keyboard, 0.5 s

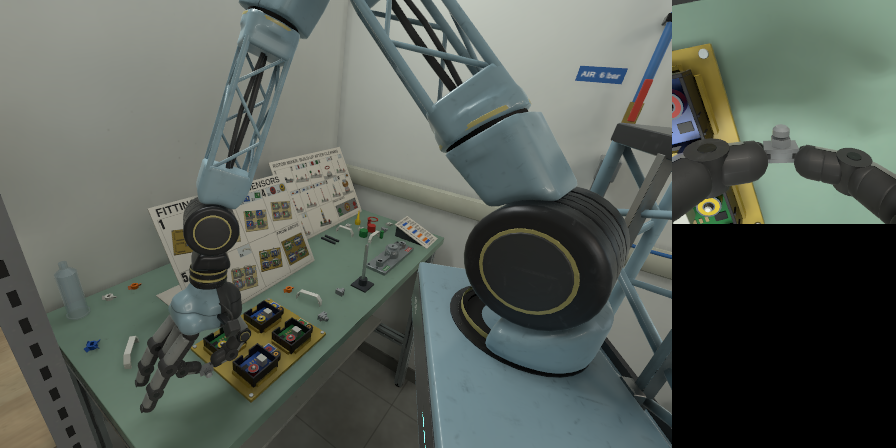R -201 517 434, -7 99 -15, -77 -15 -62, 16, tips 0 -23 158, 30 99 175, 0 17 161, -30 95 176. Base. Camera 584, 3 43 90, 100 -8 0

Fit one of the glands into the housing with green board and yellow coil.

> a5 f1 w34 e43 x15
